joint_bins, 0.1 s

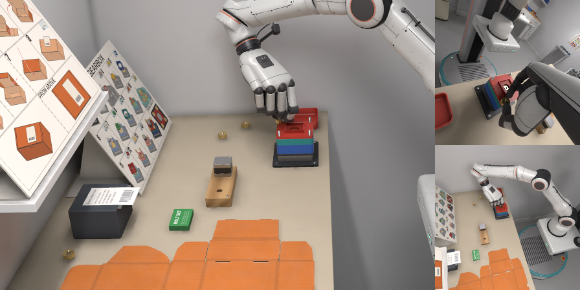R joints 34 43 64 -43 142 144, 513 -279 883, -3 3 -100, -59 80 4, 7, tips 23 46 154, 26 84 156, 9 64 90, -14 61 80, -32 60 73. Torso joints 405. Base. Camera 423 1433 1677, 13 -89 -44, -99 -11 -9

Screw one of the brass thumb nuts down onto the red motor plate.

127 128 127 122 132 119 12 128 126 129 128 130 129 128 128 129 128 128 128 128 127 129 128 128 128 128
